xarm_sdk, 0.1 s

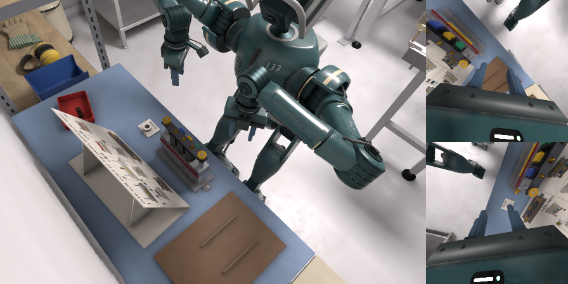R 324 -145 266, 2 1 -100, 82 57 2, 44. L 325 142 263, 1 0 -100, -55 83 0, 44. Base. Camera 759 438 984, -41 -38 -83, -74 67 6
right.set_servo_cartesian([324.4, -145.3, 266.1, 179.0, 0.1, 124.8])
right.set_gripper_position(340)
left.set_servo_cartesian([324.6, 142.3, 262.8, -180.0, 0.5, -146.4])
left.set_gripper_position(341)
base.move(0.0, 0.0, 0.0)

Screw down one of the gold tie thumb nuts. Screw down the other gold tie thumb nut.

right.set_servo_cartesian([311.3, -154.2, 271.4, 179.3, 0.1, 124.9])
left.set_servo_cartesian([308.8, 151.0, 268.6, -180.3, 0.2, -146.4])
